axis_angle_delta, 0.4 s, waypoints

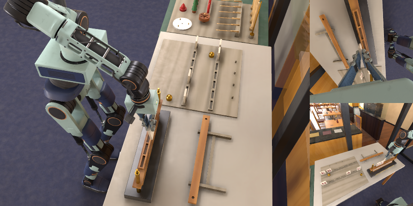R 402 -281 191, 13 10 -99, -99 -2 -14, 7. Base. Camera 565 -934 1145, -14 62 -77, 98 22 0

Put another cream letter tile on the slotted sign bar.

position: -1.2 -0.3 -0.7; rotation: -0.39 0.92 0.02 0.4; gripper: 0.0
base: 0.0 0.0 0.0
